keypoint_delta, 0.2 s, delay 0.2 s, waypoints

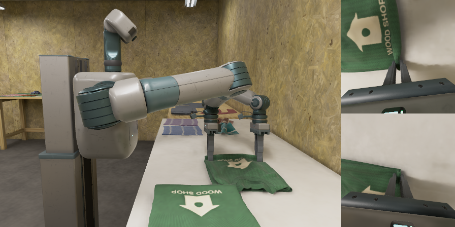R 186 386 1099, -1 99 -13, 1 13 99, 14. L 410 387 1094, 0 99 -13, 1 13 99, 14. Base. Camera 1206, 0 16 99, 100 0 0

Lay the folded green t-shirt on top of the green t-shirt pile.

R500500490500501508499499494 L500500491499500494499502508 B500501500
